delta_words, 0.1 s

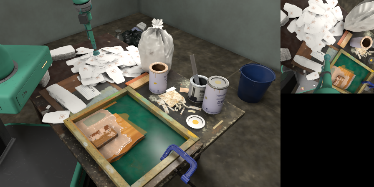R -205 549 936, 11 99 1, 99 -11 -10, 40. Camera 742, -1 64 77, 100 1 0

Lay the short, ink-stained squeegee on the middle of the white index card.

R right 27 down 32 near 36 tipnear 2 ccw 8 tipright 1
